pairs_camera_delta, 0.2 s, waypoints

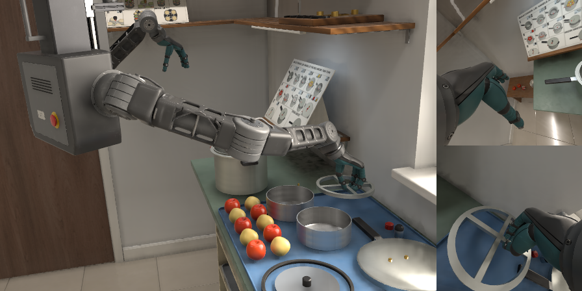R 437 136 1454, 5 95 30, 98 -11 17, 6, tips 17 35 123, 22 55 125, 5 55 125, -12 55 121. L -180 -333 1845, 6 95 31, -74 25 -63, 96, tips 15 12 123, 21 -106 124, 4 -106 125, -13 -107 122. Base. Camera 687, -6 -95 -31

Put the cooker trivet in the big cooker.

R: position x=+1 y=-1 z=+0 rotation rx=+0.0 ry=+0.0 rz=+0.1 grip=-6 thumb thumb_x=+2 thumb_y=+34 thumb_z=-18 index index_x=-3 index_y=-23 index_z=-12 middle middle_x=+0 middle_y=-12 middle_z=-6 ring ring_x=+0 ring_y=-3 ring_z=-1 | L: position x=+0 y=+0 z=+0 | base forward=+0 left=+0 turn_left=+0.0
